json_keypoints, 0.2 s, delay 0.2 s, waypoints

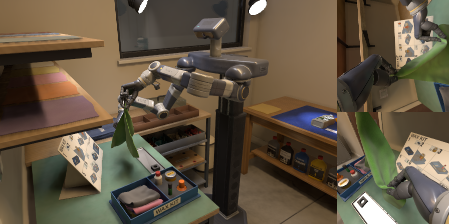R 526 -158 996, -19 55 -82, 95 31 -1, 0, tips 17 34 126, 23 48 125, 6 46 125, -10 43 56, -22 42 51. L 566 -47 1202, 59 39 -71, -55 84 0, 0, tips 14 -38 125, 24 -49 125, 4 -47 126, -10 -43 56, -22 -42 51. Base. Camera 955 988 1576, -49 -80 -35, -85 53 -3
{"right": {"points": [548.0, -223.9, 1093.9, 516.2, -161.5, 995.9, 535.1, -155.2, 995.8], "thumb": [17.1, 34.2, 125.8], "index": [23.2, 47.8, 124.8], "middle": [5.6, 46.2, 125.2], "ring": [-9.9, 43.0, 55.9], "little": [-21.7, 41.7, 50.6]}, "left": {"points": [495.2, -93.2, 1287.5, 560.3, -38.4, 1202.3, 571.2, -55.1, 1202.2], "thumb": [14.3, -37.9, 125.2], "index": [24.2, -49.0, 125.3], "middle": [4.1, -47.3, 125.9], "ring": [-10.4, -43.3, 55.6], "little": [-22.0, -41.8, 51.0]}, "base": [0.0, 0.0, 0.000]}

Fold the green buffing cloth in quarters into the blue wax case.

{"right": {"points": [548.6, -224.1, 1093.9, 516.1, -161.9, 996.1, 535.1, -155.6, 995.9], "thumb": [18.0, 63.5, 114.5], "index": [19.5, 35.0, 119.1], "middle": [4.7, 35.1, 118.8], "ring": [-10.1, 43.2, 55.7], "little": [-21.3, 41.8, 50.5]}, "left": {"points": [495.2, -93.4, 1287.8, 560.1, -38.7, 1202.4, 571.1, -55.4, 1202.3], "thumb": [16.8, -56.5, 118.5], "index": [21.4, -40.9, 122.3], "middle": [4.9, -39.4, 121.7], "ring": [-10.6, -43.0, 55.5], "little": [-21.2, -40.9, 51.6]}, "base": [0.3, -0.1, 0.001]}
